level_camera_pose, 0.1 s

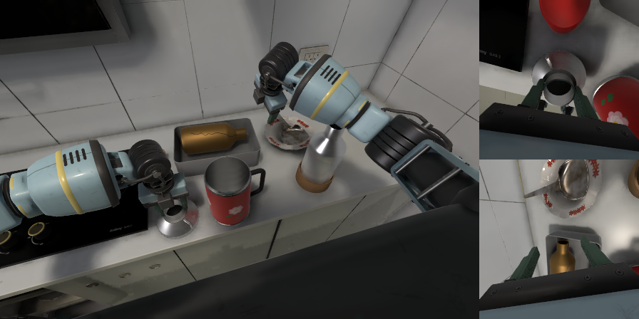R 83 407 572, -3 90 43, 40 41 -82, 80. L -190 545 285, 0 100 -1, 94 0 34, 54. Base. Head -16 49. Camera 609, 0 76 65, 100 0 0
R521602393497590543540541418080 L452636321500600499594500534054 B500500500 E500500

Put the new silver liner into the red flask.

R529593394502589545552538424080 L452637321500600499594500534045
